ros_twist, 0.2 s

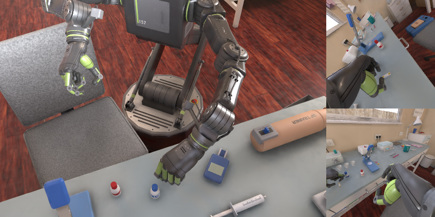R 635 70 184, 19 55 -81, 98 -17 11, 21, tips 17 22 106, 16 73 108, 6 44 74, -10 41 66, -22 40 59. L 706 353 18, 17 0 -99, -79 60 -13, 8, tips 17 -30 107, 18 -64 108, 7 -43 72, -10 -40 65, -21 -39 59. Camera 1031 474 720, -59 -27 -76, -41 91 -1

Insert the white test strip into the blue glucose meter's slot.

right_twist: {linear: {x: 0.000, y: 0.000, z: 0.000}, angular: {x: 0.00, y: 0.00, z: 0.00}}
right_gripper: {position: 0.021}
right_thumb: {thumb_x: 0.000, thumb_y: 0.000, thumb_z: 0.000}
right_index: {index_x: 0.000, index_y: 0.000, index_z: 0.000}
right_middle: {middle_x: 0.000, middle_y: 0.000, middle_z: 0.000}
right_ring: {ring_x: 0.000, ring_y: 0.000, ring_z: 0.000}
right_little: {little_x: 0.000, little_y: 0.000, little_z: 0.000}
left_twist: {linear: {x: 0.004, y: -0.001, z: -0.013}, angular: {x: 0.03, y: 0.02, z: 0.04}}
left_gripper: {position: 0.008}
left_thumb: {thumb_x: 0.000, thumb_y: 0.000, thumb_z: 0.000}
left_index: {index_x: 0.000, index_y: 0.001, index_z: 0.005}
left_middle: {middle_x: 0.000, middle_y: 0.001, middle_z: 0.008}
left_ring: {ring_x: 0.000, ring_y: 0.000, ring_z: 0.000}
left_little: {little_x: 0.000, little_y: 0.000, little_z: 0.000}
